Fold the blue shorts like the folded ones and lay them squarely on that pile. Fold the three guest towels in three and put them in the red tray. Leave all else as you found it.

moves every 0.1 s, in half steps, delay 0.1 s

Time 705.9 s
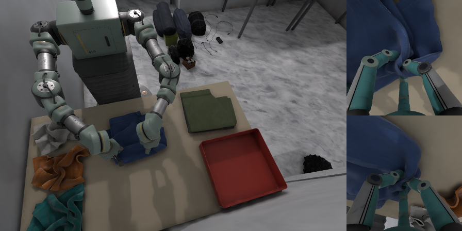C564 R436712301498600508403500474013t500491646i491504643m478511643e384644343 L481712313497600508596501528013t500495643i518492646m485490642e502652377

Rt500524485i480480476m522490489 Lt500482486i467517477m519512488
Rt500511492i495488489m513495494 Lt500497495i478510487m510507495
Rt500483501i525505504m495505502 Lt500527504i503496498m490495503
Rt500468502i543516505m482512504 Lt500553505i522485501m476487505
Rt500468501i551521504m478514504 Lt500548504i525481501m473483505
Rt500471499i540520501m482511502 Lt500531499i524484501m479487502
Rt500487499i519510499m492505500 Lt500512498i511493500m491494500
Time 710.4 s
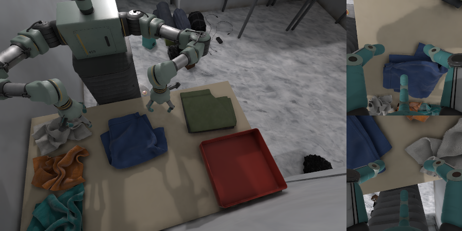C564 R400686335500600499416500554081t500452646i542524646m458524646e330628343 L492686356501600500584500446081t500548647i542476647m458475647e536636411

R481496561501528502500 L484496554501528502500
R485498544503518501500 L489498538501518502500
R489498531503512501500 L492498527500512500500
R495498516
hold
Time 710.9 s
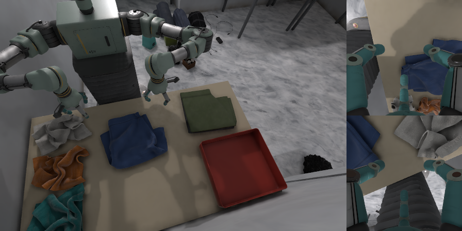C564 R396686347500600500428500569081t500452646i542524646m458524646e326629344 L489686367500600500572500430081t500548647i542476647m458475647e539636416

hold
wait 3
R500498500
R502498499
hold
hold
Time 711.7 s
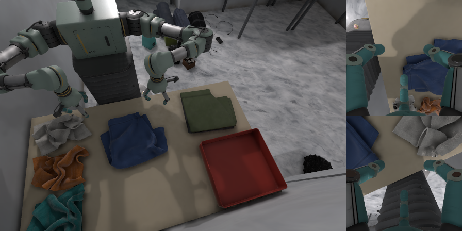C564 R396686347500600500429500570081t500452646i542524646m458524646e326629344 L489686368500600500571499430081t500548647i542476647m458475647e539636416

R499498503
hold
R499498503t500504500i496498500m504498500
R505500502500498500500t500505500i496497500
R512502500500494500500m504498500
R525508500499488498500t500505500i496497500m504498500
R538514498497482499500t500503500i496498500m504498500
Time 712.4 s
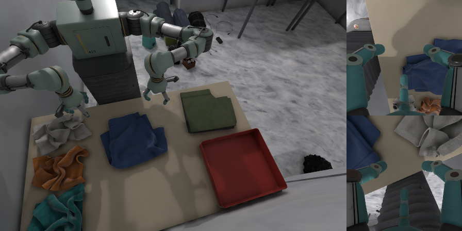C564 R398687347500600500427499569072t500456646i538522646m461522646e327629344 L489686368500600500571499430081t500548647i542476647m458475647e539636416

R551524497498474501500t500510498i487493497m513492497
R559530495500470500500t500503500i496498500m504498500
R562538496500466500500t500509499i489494498m511493498
R559542495499466498500t500496501i505503501m495503501
R554544495499466498500i505503501m495503501
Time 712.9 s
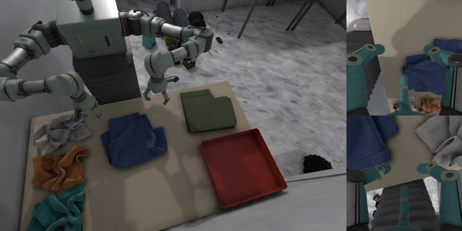C564 R408692346499600500416500554055t500464646i530517645m470517646e339632340 L489686368500600500571499430081t500548647i542476647m458475647e539636416

R548546497499466498500
R545548498500468500500
R540552499500470500500
R535556497500474500500
R530558497499480498500
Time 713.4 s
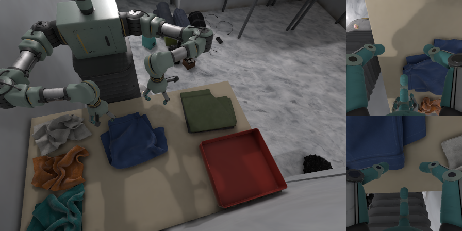C564 R421705345499600500404499529064t500460646i535520646m465520647e351637338 L489686368500600500571499430081t500548647i542476647m458475647e539636416

R524556498499484498500
R518550499499488498500
R511538499499490498500
R505524502
R503510501
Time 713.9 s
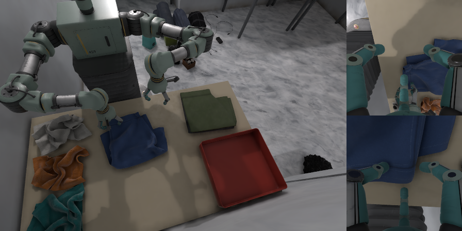C564 R426716344500600500402500518065t500460646i535520646m465520647e357645338 L489686368500600500571499430081t500548647i542476647m458475647e539636416

hold
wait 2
R498500501
R498502501
R498506501
R496506502
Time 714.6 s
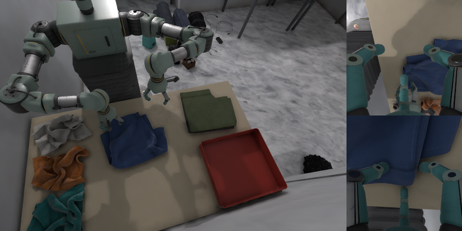C564 R426718344500600499402501517065t500460646i535520646m465520647e357646338 L489686368500600500571499430081t500548647i542476647m458475647e539636416

R496506502
R496506502
R496506502
Rt500499501
R496504502
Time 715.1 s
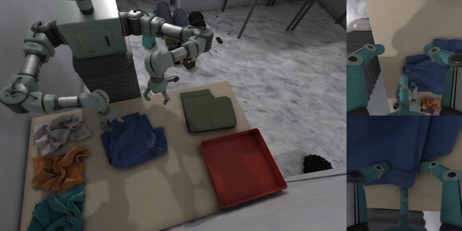C564 R426719344501600499402501517064t500460646i535520646m465520647e357647338 L489686368500600500571499430081t500548647i542476647m458475647e539636416

hold
hold
Rt500498501
R496506502
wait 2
R496506502501500502500t500504500i496498500m504498500
R496506502501500497500t500505500
R495506503499500494500m504497500
R493506504499500489500t500505500i496498500m504497500
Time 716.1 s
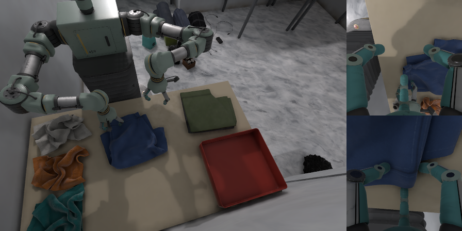C564 R427719344504600499402504517058t500463646i532519646m468519647e356647338 L489686368500600500571500430081t500548647i542476647m458475647e539636416

R493506504498500492500t500505500i496498500m504497500
R496504502i496498500m504498500
R498504501t500505500i497498500m504498500
R500504500t500505500i497498500m504498500
R501504502t500505500i497498500m504498500
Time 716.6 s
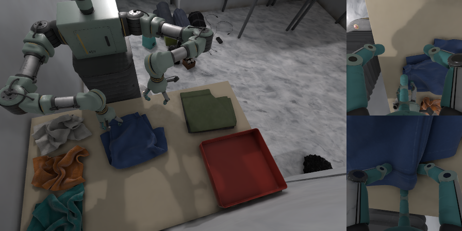C564 R427719344509600497402509517049t500466647i528516646m473515647e353649338 L489686368500600500571499430081t500548647i542476647m458475647e539636416

Rt500505500i496498500m504498500
R498506501t500505500i496498500m504498500
R500506500t500501500i496497500m504498500
R501504502i496497500m504498500
Ri496497500m504498500
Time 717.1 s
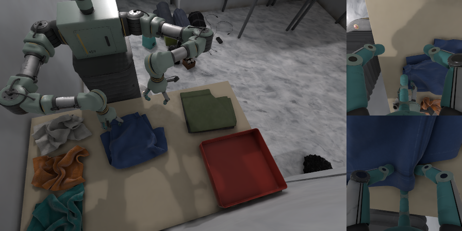C564 R428719344509600497402509517039t500470647i523514647m479512647e354649338 L489686368500600500571499430081t500548647i542476647m458475647e539636416

R501506502i496497500m504498500
Ri496497500m504497500
R503504501i495497500m504497500
Ri495496500m504497500
R503504501i495496500m505497500
